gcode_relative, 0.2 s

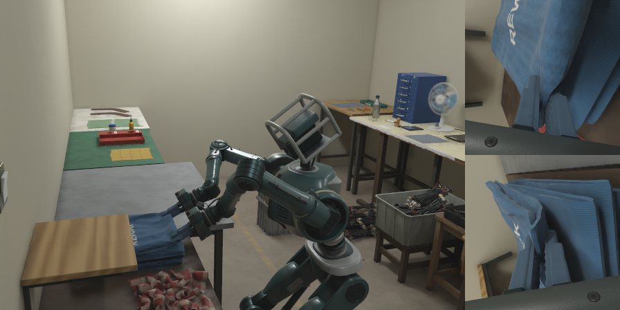R 536 -159 889, 89 8 -46, -45 -3 -89, 7. L 519 28 889, 89 7 -45, -45 -1 -89, 8. Base. Camera 664 1464 1639, -23 -93 -29, -97 23 2

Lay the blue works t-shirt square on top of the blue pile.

T1 G91 G1 X-1.9 Y-1.0 Z-1.3 A0.0 B0.0 C0.0 S4.3
T2 G91 G1 X-1.7 Y-0.8 Z-1.5 A-0.3 B-0.6 C0.0 S5.7
